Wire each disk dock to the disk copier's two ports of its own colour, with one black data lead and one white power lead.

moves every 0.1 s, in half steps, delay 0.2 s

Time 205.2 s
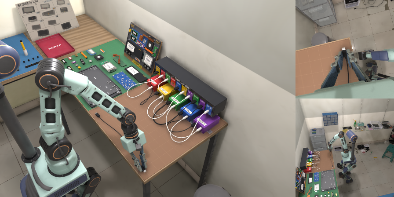C544 R488767416522594474422501437015e413638425

R501444527500486500500
R499430548500476500500
R497440572498470499500
R496460593500468500500
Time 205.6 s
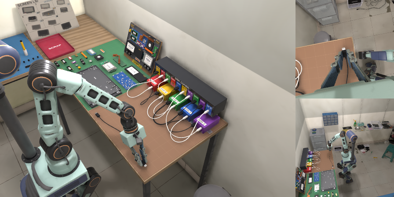C544 R489756422525594477429501430015e405636419

R494476603499468502500
R493484605500468500500
R493488605502468501500
R494488608502468501500
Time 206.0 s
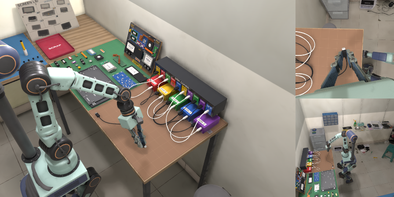C544 R487750443530594482448500415015e403636419

R495488606502470501500
R492488607502470501500
R493488605500470500500
R493486605500468500500
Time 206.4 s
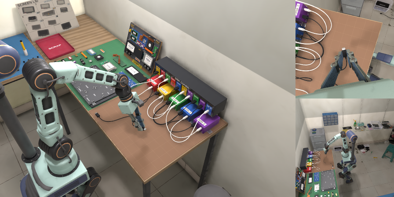C544 R486747467533594490469500405016e405637425

R494486603502468501500
R493486605503470499500
R493488605503470499500
R492488607503468499500
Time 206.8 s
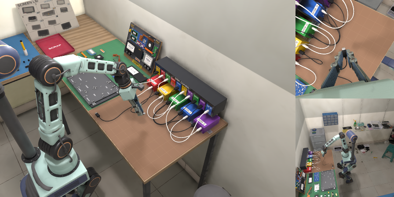C544 R484744490534594497491500400016e409638433

R494488603502470501500
R493486605500470500500
R493486605500468500500
R493486605503468499500
